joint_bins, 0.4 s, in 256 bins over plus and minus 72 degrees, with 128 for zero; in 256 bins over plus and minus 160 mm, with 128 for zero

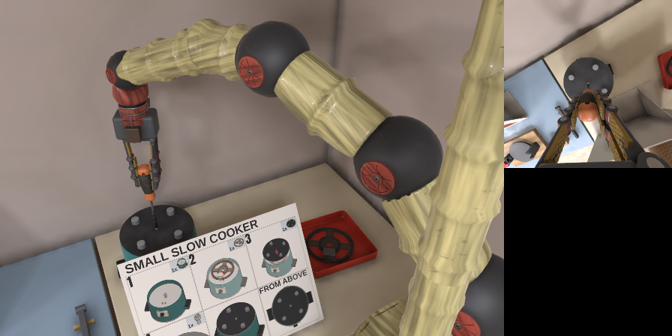R joints -20 40 17 56 3 68 -132, 733 272 299, -3 3 -100, -48 -88 -1, 31. Torso joints 273. Base. Camera -181 456 976, 71 -37 -59, -48 -87 -4

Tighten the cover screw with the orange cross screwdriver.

128 124 130 132 127 122 213 41 128 128 128 128
